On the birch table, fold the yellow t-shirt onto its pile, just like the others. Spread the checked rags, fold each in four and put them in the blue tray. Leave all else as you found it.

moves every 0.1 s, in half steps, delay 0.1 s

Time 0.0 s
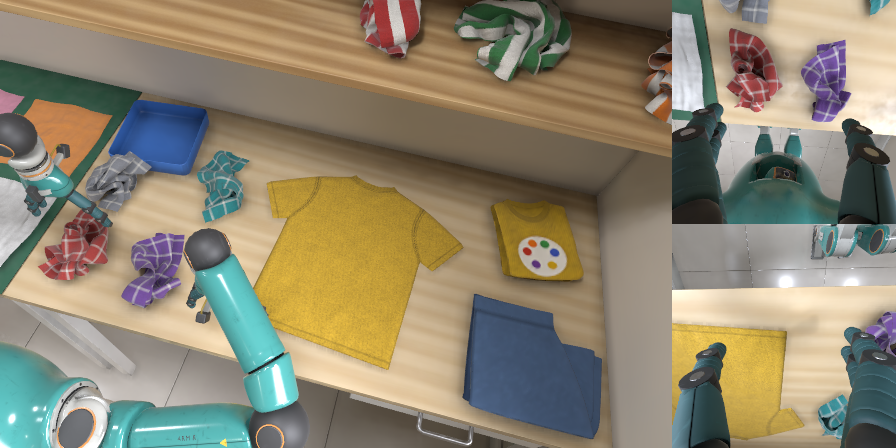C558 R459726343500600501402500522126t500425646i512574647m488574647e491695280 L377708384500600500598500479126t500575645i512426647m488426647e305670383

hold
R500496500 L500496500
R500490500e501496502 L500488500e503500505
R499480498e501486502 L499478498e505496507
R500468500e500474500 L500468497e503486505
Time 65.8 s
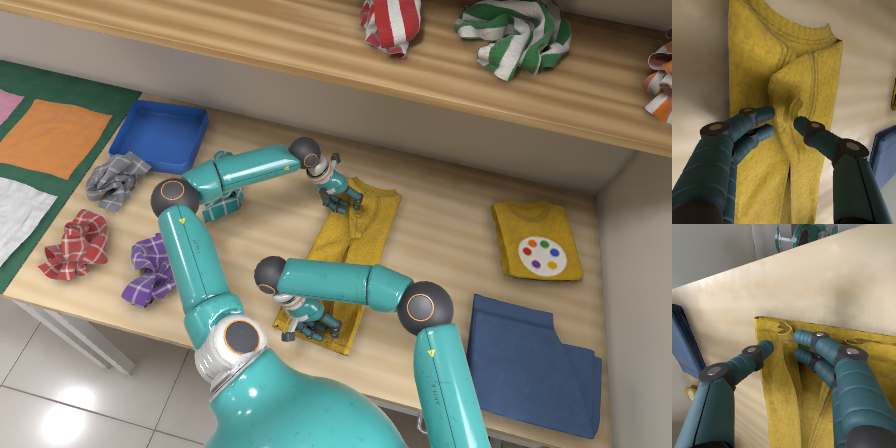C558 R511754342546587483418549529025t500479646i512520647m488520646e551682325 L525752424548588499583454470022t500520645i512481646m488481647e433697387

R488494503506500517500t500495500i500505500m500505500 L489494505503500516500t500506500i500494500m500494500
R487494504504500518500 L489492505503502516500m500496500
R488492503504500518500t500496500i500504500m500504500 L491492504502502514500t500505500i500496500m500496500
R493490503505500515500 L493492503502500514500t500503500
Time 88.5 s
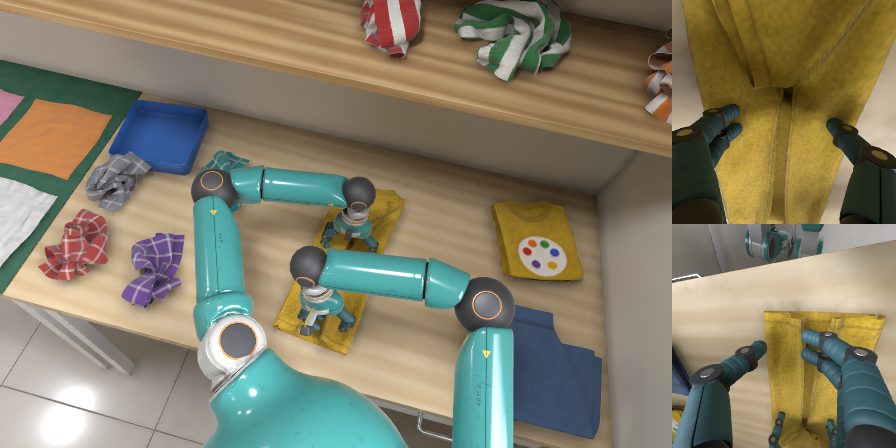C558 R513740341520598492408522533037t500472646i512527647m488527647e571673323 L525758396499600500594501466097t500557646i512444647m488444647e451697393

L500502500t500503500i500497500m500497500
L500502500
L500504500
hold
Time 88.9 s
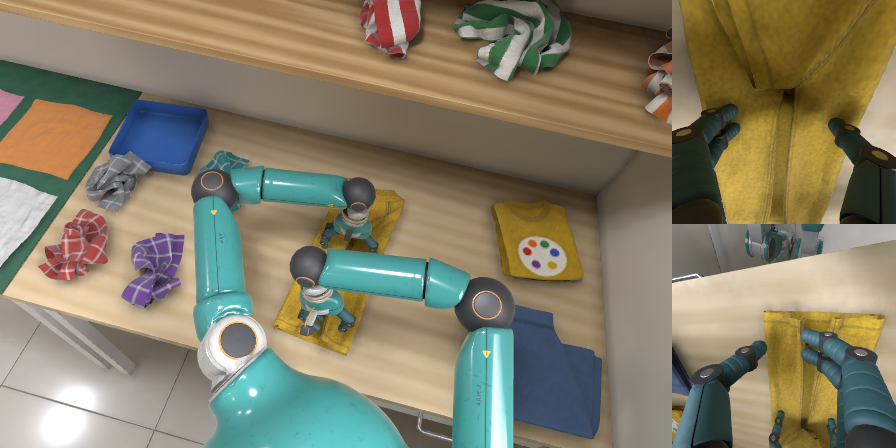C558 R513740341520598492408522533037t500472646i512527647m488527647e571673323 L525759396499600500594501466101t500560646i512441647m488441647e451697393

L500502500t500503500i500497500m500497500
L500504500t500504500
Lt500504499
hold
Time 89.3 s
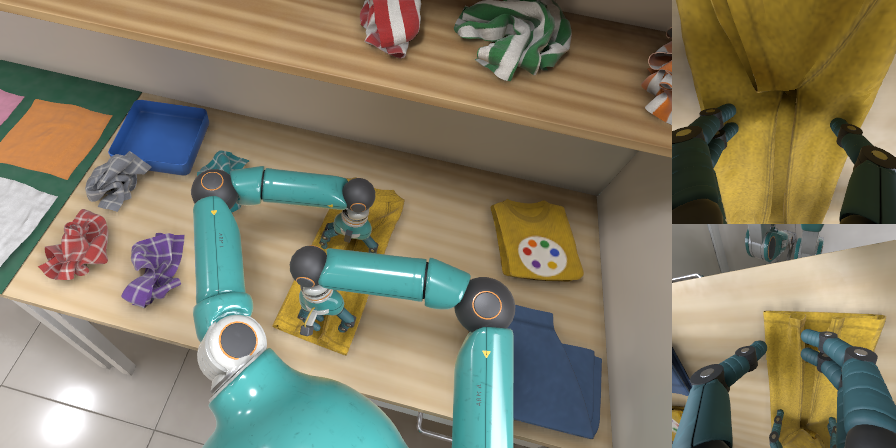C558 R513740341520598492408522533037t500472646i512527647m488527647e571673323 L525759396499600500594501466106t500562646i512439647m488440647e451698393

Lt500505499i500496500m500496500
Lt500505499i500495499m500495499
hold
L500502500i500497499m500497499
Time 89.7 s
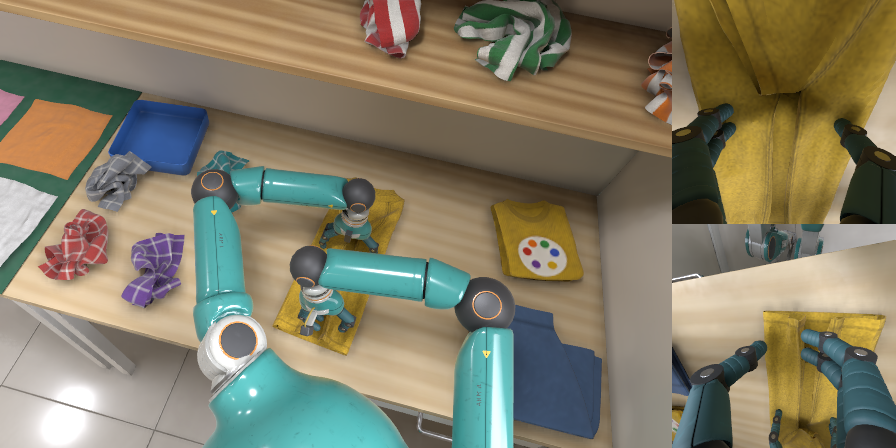C558 R513740341520598492408522533037t500472646i512527647m488527647e571673323 L525759396499600500594501466114t500567645i512435646m488435646e451698393

Lt500504499i500495499m500495499
L500502500t500504500
Lt500504500i500496500m500496500
Lm500500501
L500502500t500504500i500496500m500499501
Li500497500
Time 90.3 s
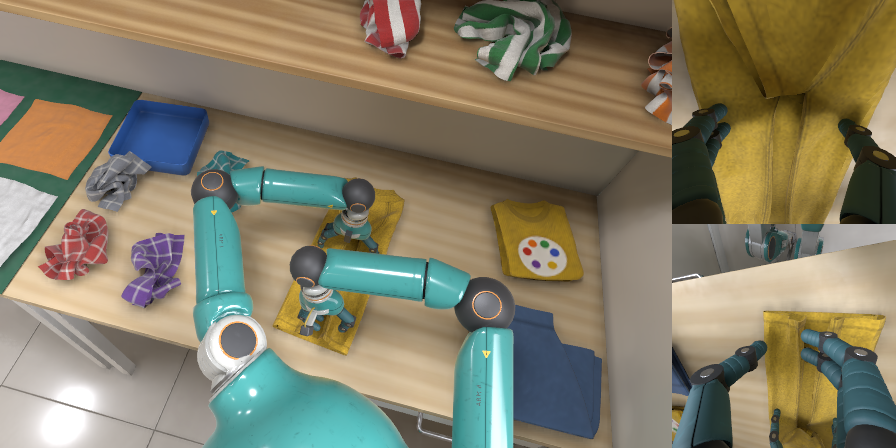C558 R513740341520598492408522533037t500472646i512527647m488527647e571673323 L525759396499600500594501466125t500572645i512429646m488431647e451698393

Lt500504500i500495500m500496500
Li500497500m500496500
Lt500503500i500496500m500494499
Lt500501500m500495499
Lt500499501
hold
Lt500498501i500501500m500501500
Lm500502501
Li500502501m500502501
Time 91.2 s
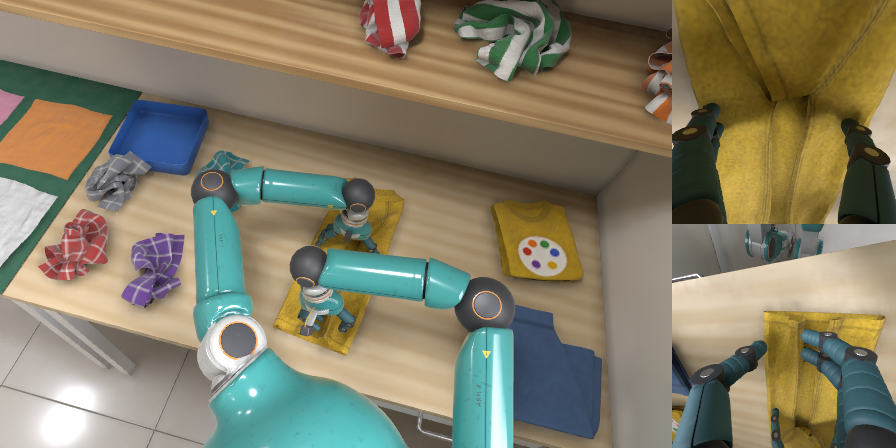C558 R513740341520598492408522533037t500472646i512527647m488527647e571673323 L525759396500600500594500466126t500574646i512424646m488425646e451698393

hold
Li500502501
Lm500502500
Li500502500
R502500499501500502500 Li500502500
R504500498 L500500500
R506500499502500504500 L500496500
R509500500502500504500 L500492500
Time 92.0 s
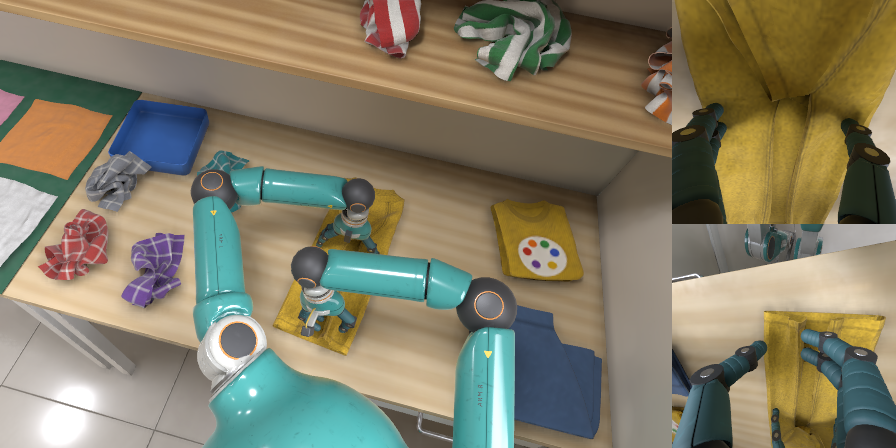C558 R514740341519598493408521533037t500472646i512527647m488527647e573673323 L525759396499600500594500466126t500574646i512426647m488426646e451698393

R511500499500498504500 L500490500t500499501
R510500497501496506500 L500488500t500501500i500499500
R512500497503496505500 L500488500t500502499
R513500496503498505500 L500488500
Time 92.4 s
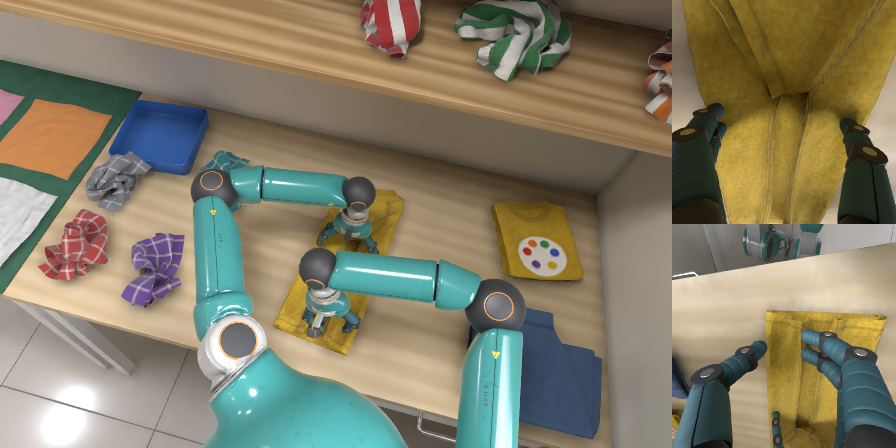C558 R515740341516599494407517531037t500472646i512527647m488527647e576673322 L525757396499600500594501466126t500573646i512426647m488426646e451697393

R514500498503496505500t500499500i500501500m500501500 L499486498
R516498497503494505500 L499486498
R518500496502494504500 L499488498
R518500496500494504500 L501488497
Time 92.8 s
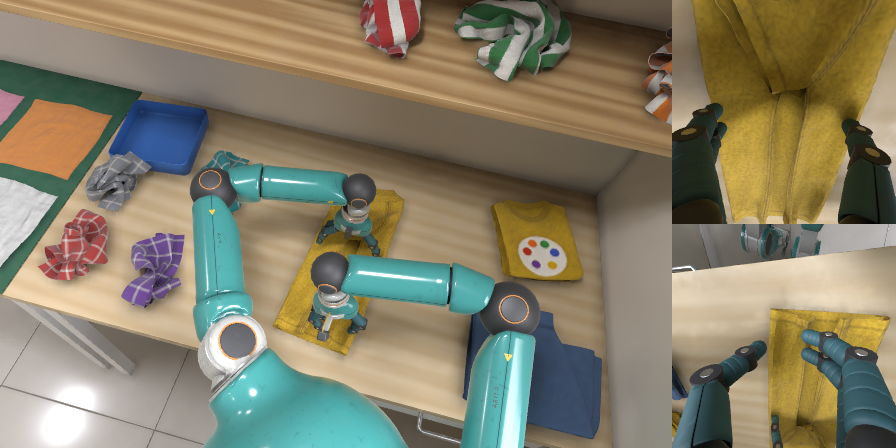C558 R519740340512599497405512528039t500472646i512527647m488527647e583673321 L525754396499600500594501466126t500575645i512426647m488426646e450696393

R520500495500494504500t500499500i500501500m500501500 L501488497i500501500
R522500494501492506500e531500490 L500488496500498500500
R525500492501490506500m500501500e533496486 L499486494500496500500t500498501i500502501m500502501
R529500491500488504500e536502487 L497486490500492500500t500494502i500504501m500505502
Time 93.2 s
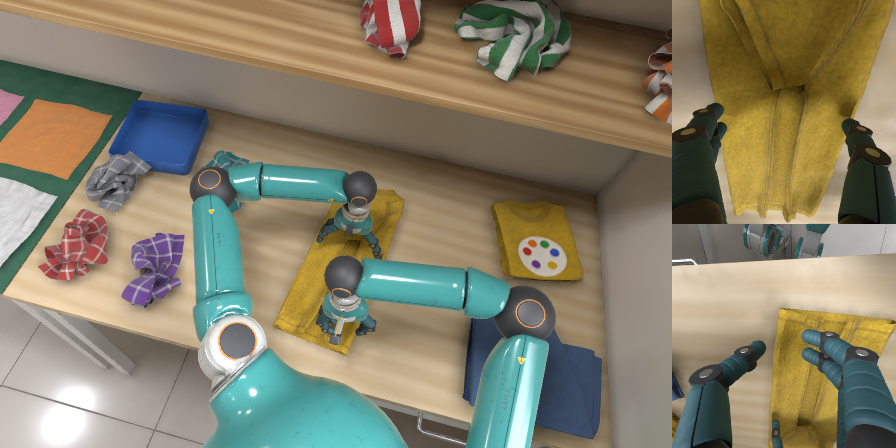C558 R523740339508600498403509523040t500471646i512528647m488528647e590673319 L525752395499600500594501467126t500575645i512427647m488426646e450695392

R531500490500486504500t500499500i500501500m500501500 L496486487500488500500t500497500i500501500m500501500
R534500488502482504500 L494486483500486500500t500493503i500505502m500506502
R536502487502480504500t500498500i500502500m500502500 L492486479500482500500t500501499i500500499m500500499
R537502484500478504500m500501500 L493486477500478500500t500498499i500503499m500503499
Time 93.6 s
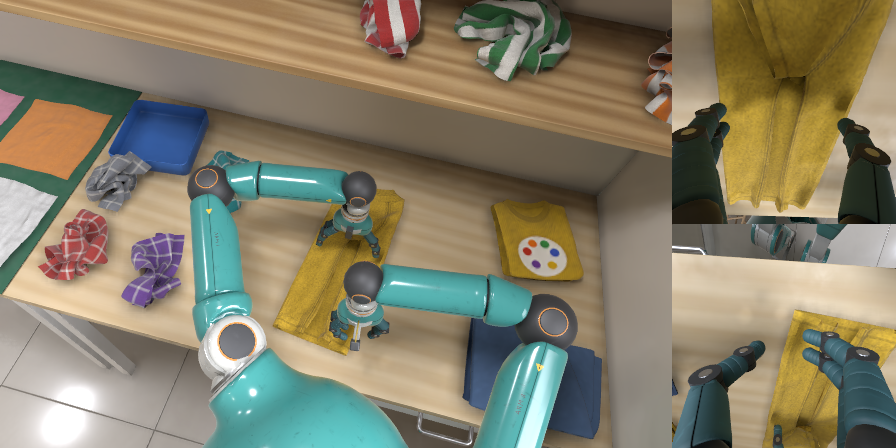C558 R530740336506600499401506511042t500470646i512529647m488529647e599675315 L524748392499600500597501476121t500569647i512430648m488431648e449693392

R539502484500476504500m500502500 L493486472500476500500t500500498i500507499
R539500484500476504500m500501500 L492488470500474500500t500498499i500503499m500503499
R536502483500476504500t500499500i500501500m500501500 L492488469500472500500t500491499i500503499m500504499
R536502483500474504500m500501500e540506472 L492490469498470501500t500496500i500504500m500505500
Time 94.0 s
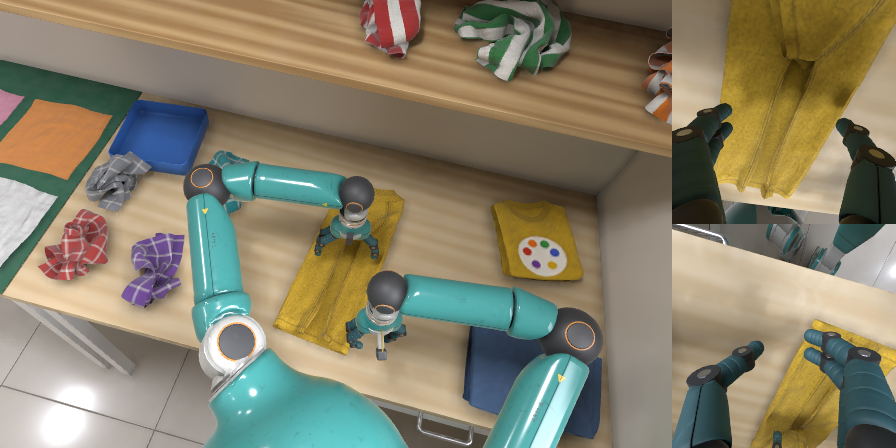C558 R539741332502600500400502493045t500469646i512530647m488530647e609678310 L522746385499600500600501495116t500567646i512436647m488434647e448691391

R535502485499474503500t500499500i500501500 L491490467500470500500t500491500i500505500m500505500
R531502487501474502500 L492490466500472500500t500494500i500505500m500506500
R528502489501476502500 L493492468500474500500t500492500i500510500m500510500e496488497
R524502491499476503500 L493496468500474500500t500494500i500505500m500506500e496488497
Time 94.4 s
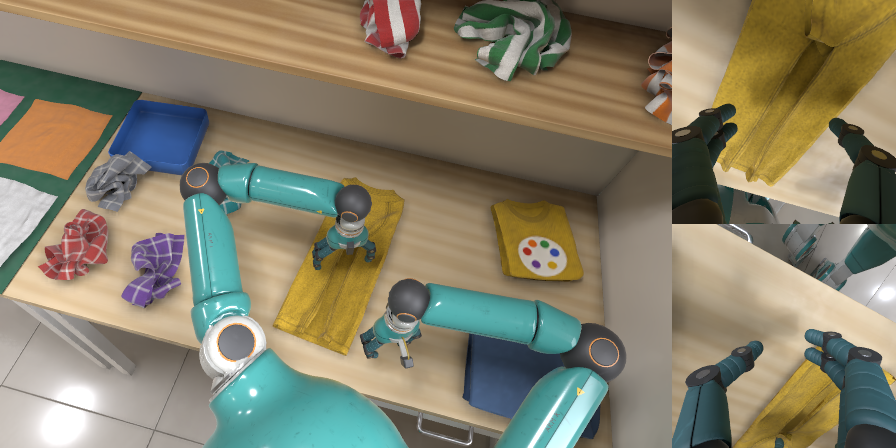C558 R546741329500600501404500474046t500468646i512531647m488531647e617680305 L520743378499600500599501516099t500557646i512441647m488441646e447689391

R519502493500478500500 L494498470500474500500t500494500i500505500m500506500e499492498
R513502496500480500500 L494500470498476501500t500495500i500505500m500506500e502494499
R510502497500480500500 L497500470498478501500t500494500
R510502497500480500500 L501500470500480500500t500501500i500505500m500506500
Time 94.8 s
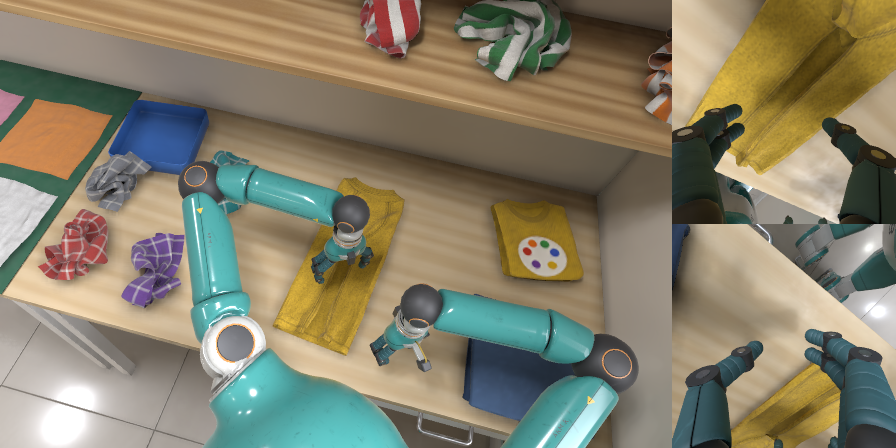C558 R549742328499600500409499458046t500468646i512531647m488531647e620682302 L519743371499600500594501535085t500551646i512449647m488449646e447688390

R511502499500480500500 L506500471500480500500t500495500i500505500m500506500
R511502499500482500500 L509500469500480500500t500499500i500505500
R511504499500482500500 L511500468500478500500t500498499i500505500m500505500
R508504498500482500500 L514500469500480500500t500498500i500505500
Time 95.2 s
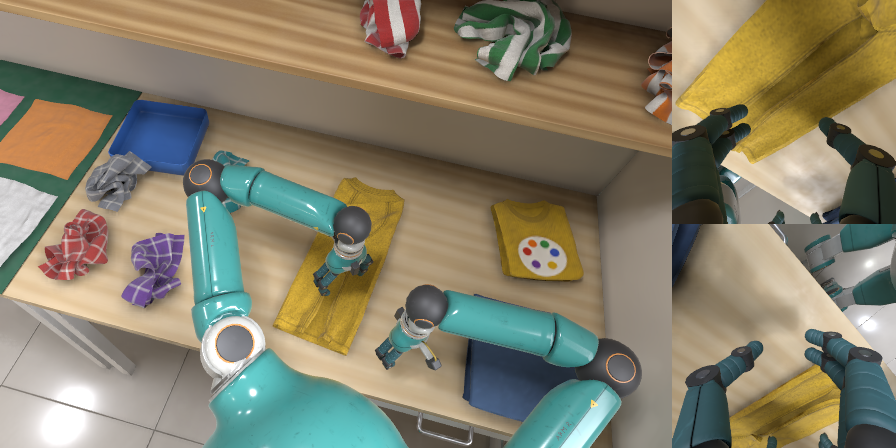C558 R552742327500600500416499446046t500468646i512531647m488531647e622683301 L520743365499600500587501549076t500548646i512454647m488455646e451687391

R506502499500482500500 L516500468500480500500t500497500i500505500m500505500
R506502499500484500500 L516502468500480500500t500497500i500505500
R506502499500484500500 L517502470500482500500t500497500i500505500m500505500
R504502500500484500500 L517502472500482500500t500496500
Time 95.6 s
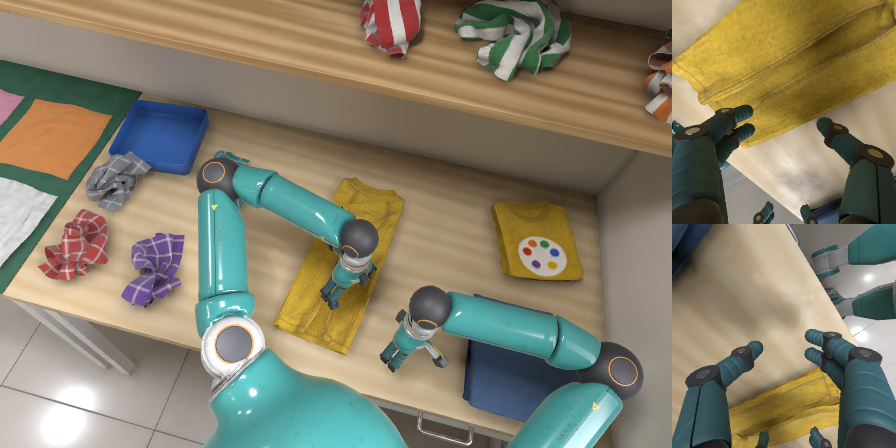C558 R553743327500600500424499435046t500468646i512531647m488531647e623685300 L524743358499600500579501562068t500545646i512460647m488460646e458687392

R505502502501486502500 L517500472500482500500t500495500i500504500m500504500
R505502502501486502500 L518502473499484498500t500495500
R503502501502486499500 L518502473499484498500t500495500i500504500m500503500
R501504502502488499500 L516502474500484500500t500495500
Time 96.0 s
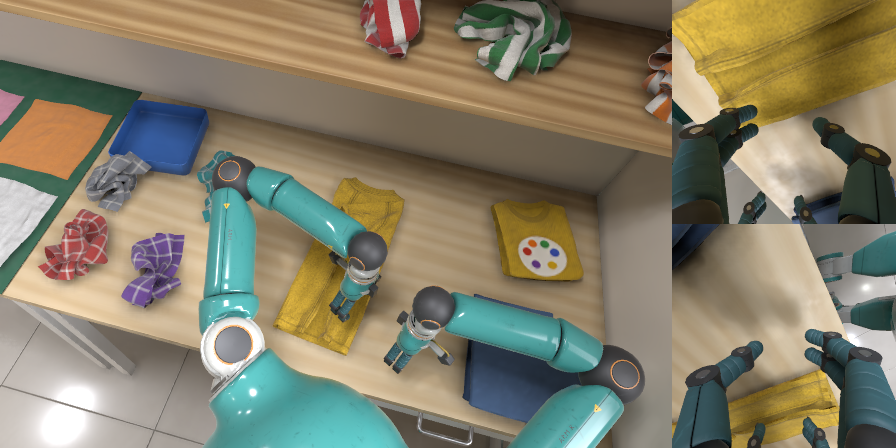C558 R554743327499600500432499427046t500468646i512531647m488531647e624686300 L527744352500600500570500571059t500540646i512464647m488464646e466687393

R501504502500490500500 L516502477500486500500t500495500i500503500m500503500
R503502501500490500500 L515502480500488500500t500494499i500505499m500505499e530494497
R501502502500490500500e499496498 L513502481498488501500t500498500i500502500m500502500e525490497
R501502502500492500500 L512502483498490501500t500495500i500504500m500503500
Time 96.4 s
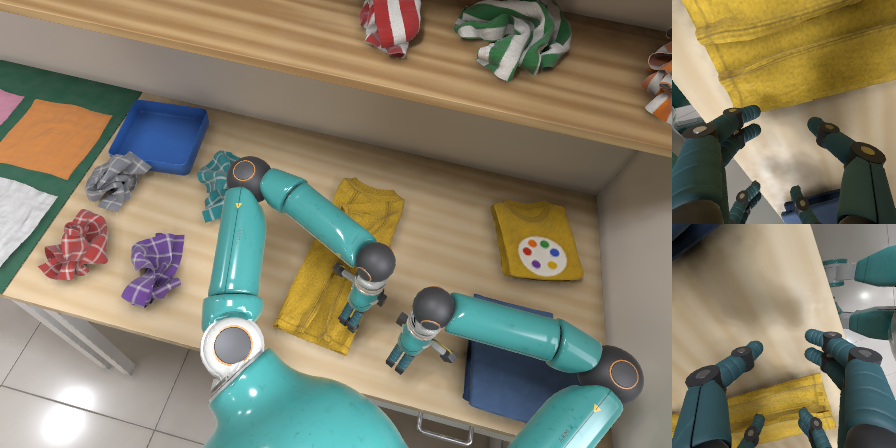C558 R555744328500600500438500422046t500468646i512531647m488531647e624686300 L531744347499600500562500578048t500533645i512468646m488468646e472685392

R501500502500494500500 L509500487500492500500t500500501i500500501m500500501
L504500494
Lt500501500i500499500
hold
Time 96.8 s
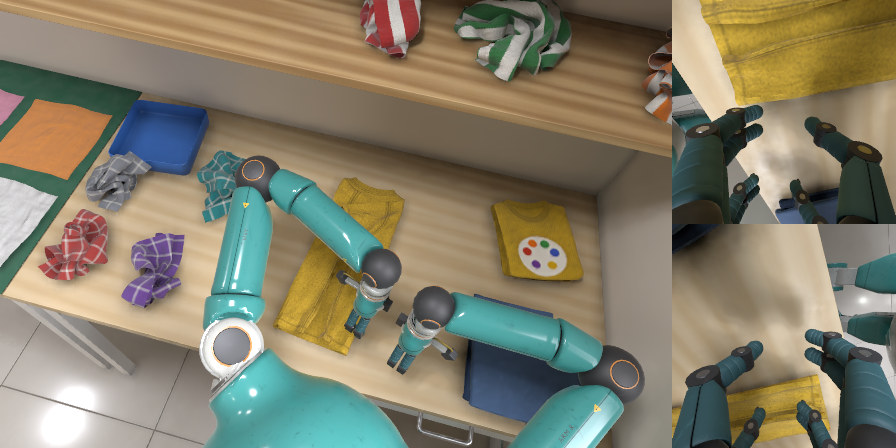C558 R555744328500600500441500419046t500468646i512531647m488531647e624686300 L532744345499600500559501581047t500533646i512469647m488468647e474685392

hold
B499501504
B498505516
B495510533
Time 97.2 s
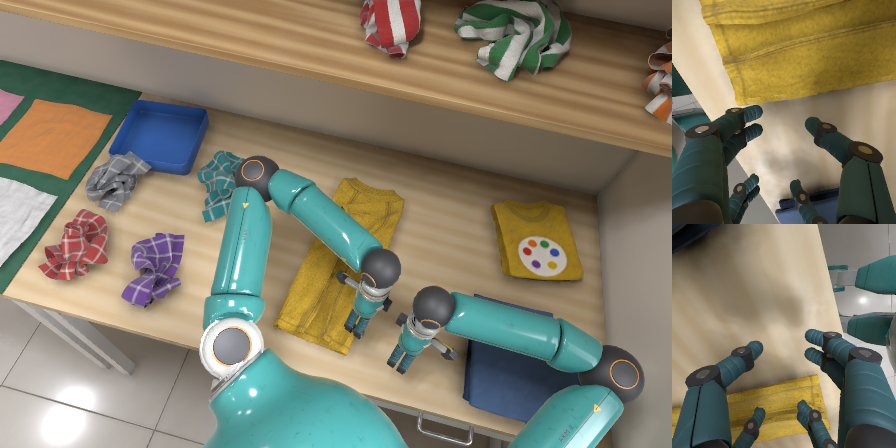C558 R554744329499600500441500419046t500468646i512531647m488531647e622686302 L531744345499600500558501582047t500532646i512469647m488468647e471685392

B493515549
B491518560
B490518563
B491517559
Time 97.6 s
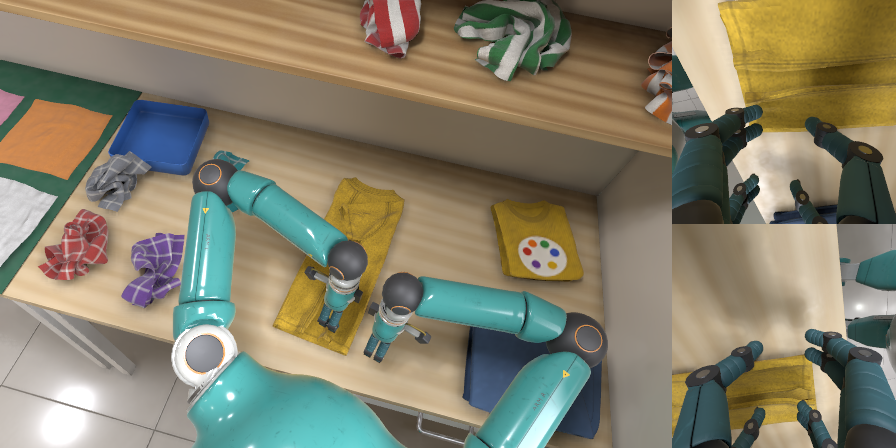C558 R535744337499600500455500411046t500468646i512531647m488531647e606686322 L510744349499600500545501589047t500532646i512469647m488468647e442685386

B493514549
B495510534
B498504515
hold
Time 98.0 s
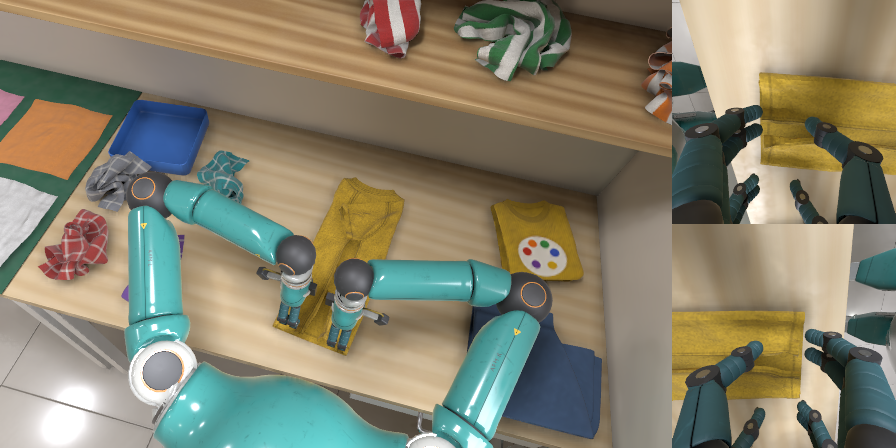C558 R519744341500600500467500406046t500468646i512531647m488531647e593686334 L492744350500600500533501594047t500532646i512469647m488468647e423685379

hold
hold
hold
hold
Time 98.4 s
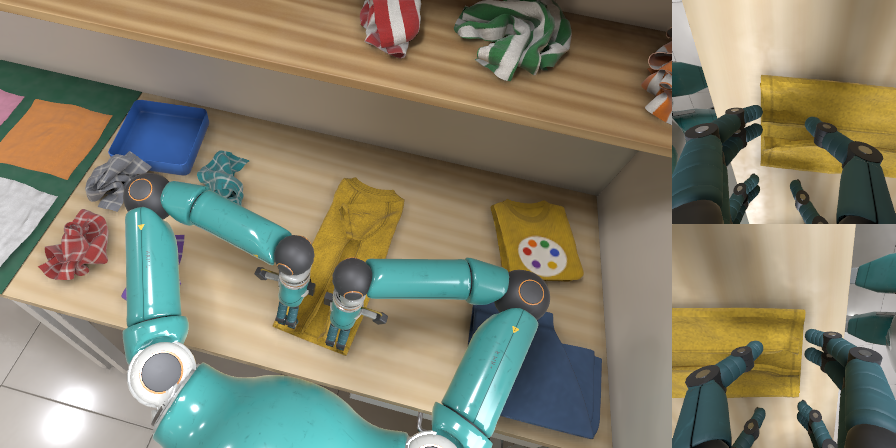C558 R520744341500600500466500406046t500468646i512531647m488531647e594686333 L493744350499600500533501594047t500532646i512469647m488468647e424685379

hold
R500508500 L500508500
R498516500 L498516498i500501500m500501500
R496522501502500500500 L497522496
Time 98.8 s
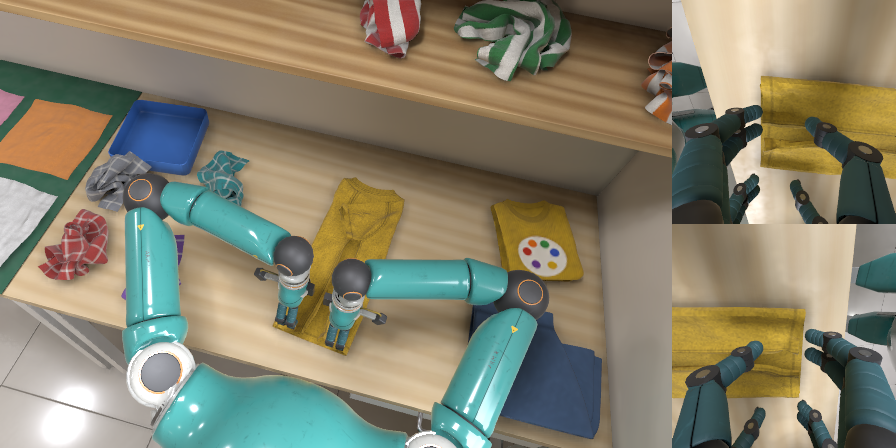C558 R520745341500600500466500406046t500468646i512531647m488531647e594687334 L493745350499600500533501594047t500532646i512469647m488468647e424685379

R494526503t500502500i500499500m500499500 L498526498502500500500t500499500
R494530503502500500500t500501500 L498528498m500501500
R496530503502500500500 L495530497502502498500
R496530501502500500500t500501500i500499500m500499500 L495530497t500496499i500503499m500504499
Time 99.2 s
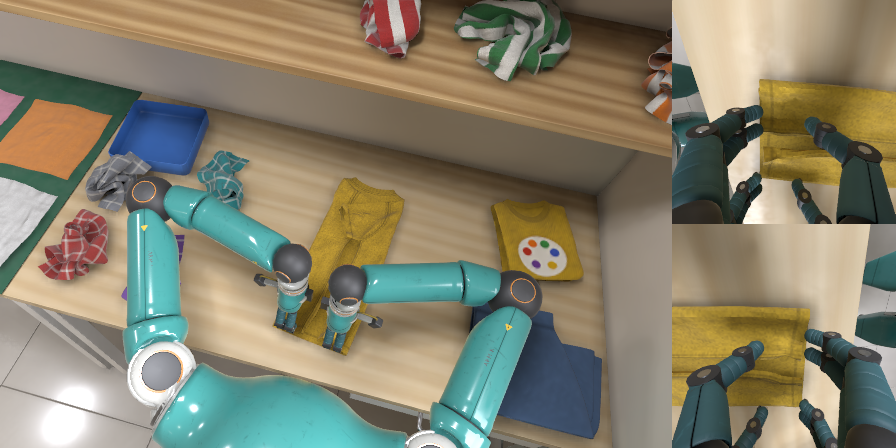C558 R518752342500600502466501406045t500469646i512530647m488530647e593691335 L492752350500600501534499594045t500532646i512469647m488469647e424689380

R496528503504500497500 L498528498502500500500t500499500i500501500m500501500
R496522503m500499500 L498524498t500496499i500503499m500503499
R496518501 L498518498t500501500i500500501m500500501
R498510500 L500510498t500501500m500500501
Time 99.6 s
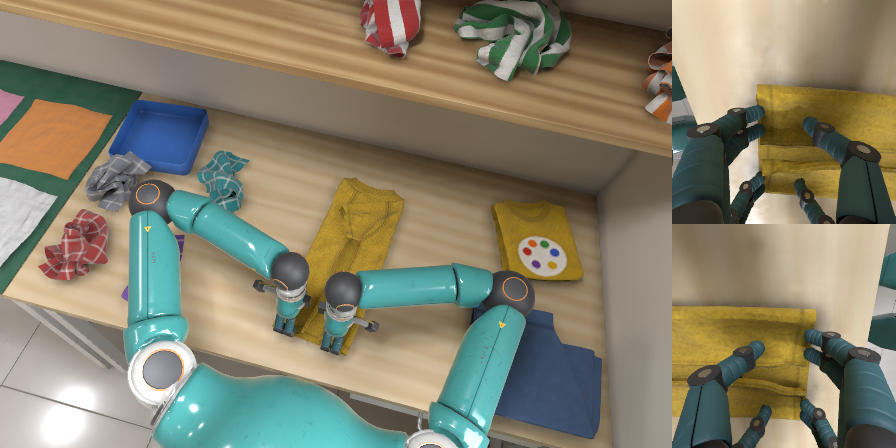C558 R518757342501600503466503406043t500470646i512530647m488530647e591694337 L492757349500600501534499594040t500529645i512471646m488472646e424692381

Li500499500m500499500
L500500500
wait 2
R500502500 L500502500
R500506500 L500504500
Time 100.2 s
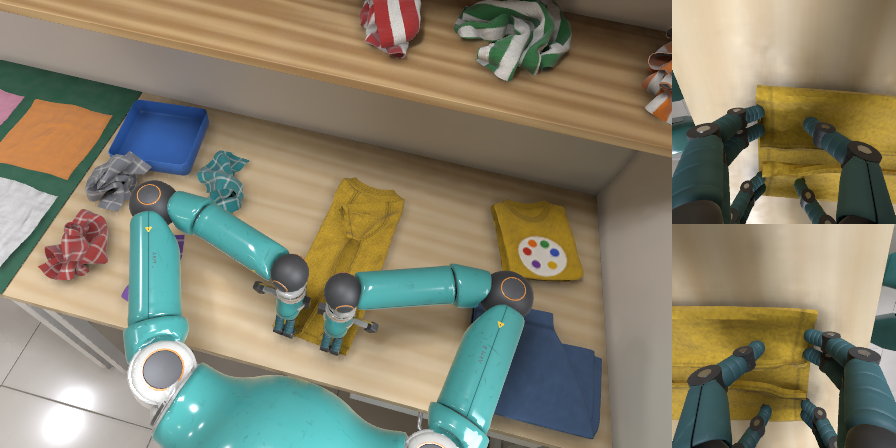C558 R518757342501600503466503406043t500470646i512530647m488530647e591694337 L492757349500600501534499594043t500530645i512471646m488471646e424693381

R500506500 L500506500
R500506500 L500506500
R500506500i500499500 L500506500
R500506500
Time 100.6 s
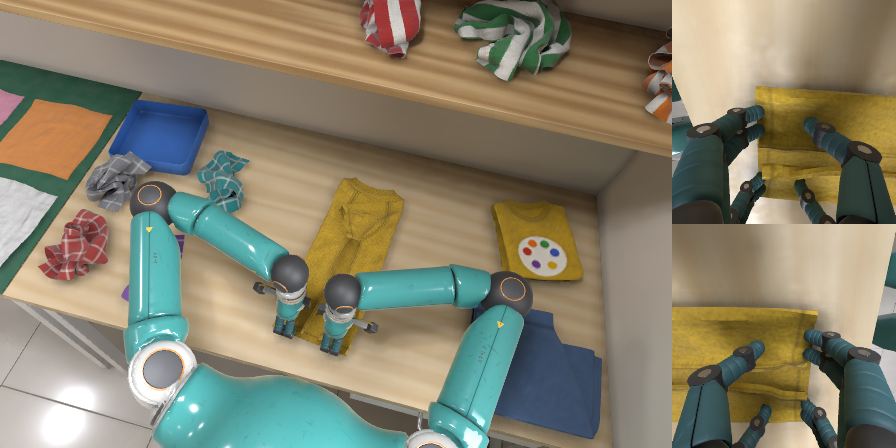C558 R518758342501600503466503406043t500470646i512530647m488530647e591695337 L492759349500600501534499594043t500530645i512471646m488471646e424694381

L500504500
L500506500
Li500500501
Rt500501500 Li500499501
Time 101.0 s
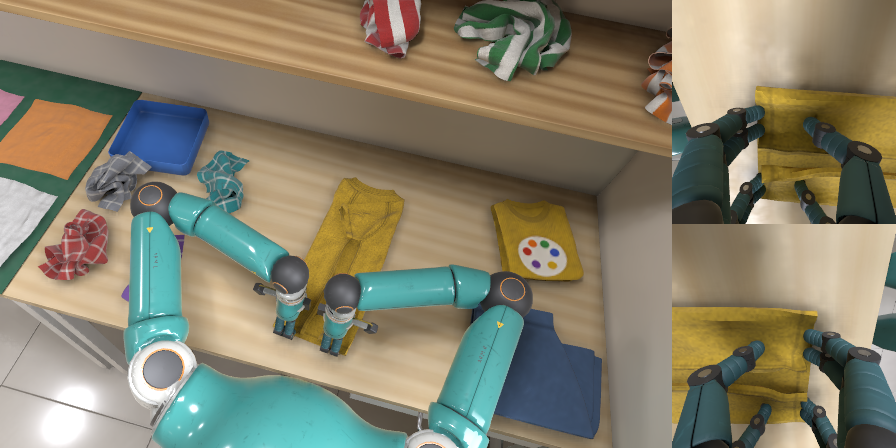C558 R518758342501600503466503406043t500470646i512529646m488529647e591695337 L492759349500600501534499594042t500530645i512471646m488471646e425694381

R501506504t500505499i500497500m500497500 L501504504t500494499i500504500m500504499
R501506506t500510498i500493499m500493499 L501504506t500487497i500509498m500510498
R503504506t500517495i500487497m500487497 L501504506t500479493i500516496m500516496
R503504506t500521492i500483495m500483495 L501504506t500477492i500518495m500519495
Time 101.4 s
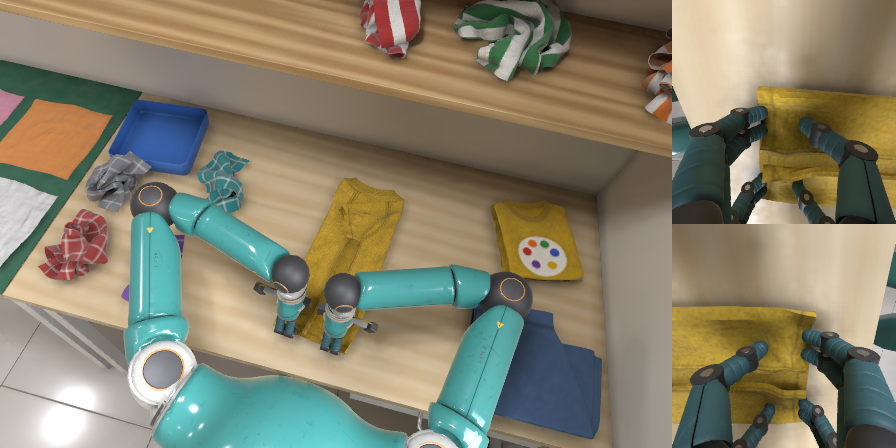C558 R518759343501600503466503406027t500479644i512524645m488523646e591695337 L492760350500600501534499594022t500518642i512479644m488479644e424694381

R503504506t500515495i500486497 L501504506t500485495i500513497m500513497
R501504504t500506499i500493499m500493499 L501502504t500496500i500506500m500506500
R501502504t500499503i500499502m500499502 L501502504t500502503i500501502m500501502
R501504504t500497503i500501502m500500502 L501504504t500503503i500500502m500500502
